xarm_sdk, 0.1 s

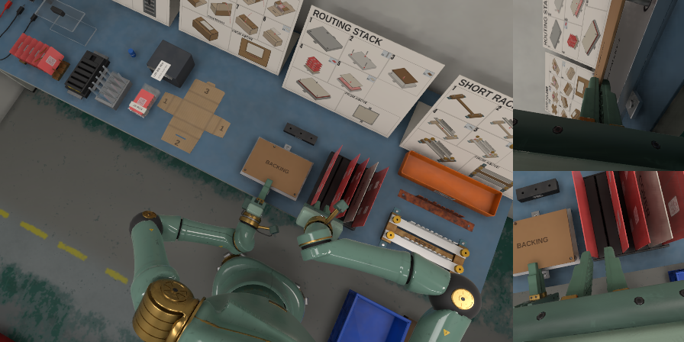R 457 25 171, 54 2 -84, 4 -100 0, 17. L 467 198 40, 100 5 -6, -6 0 -100, 2. Base. Camera 290 151 1101, 18 9 -98, 48 -87 0
right.set_servo_cartesian([456.5, 25.1, 171.2, 179.7, -32.8, 2.5])
right.set_gripper_position(129)
left.set_servo_cartesian([466.7, 197.9, 40.0, -93.5, 0.2, -87.0])
left.set_gripper_position(16)
base.move(0.0, 0.0, 0.0)

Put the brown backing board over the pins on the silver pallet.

left.set_servo_cartesian([466.1, 197.5, 34.4, -93.5, 0.2, -87.1])
left.set_gripper_position(0)
base.move(0.0, -0.1, 0.0)
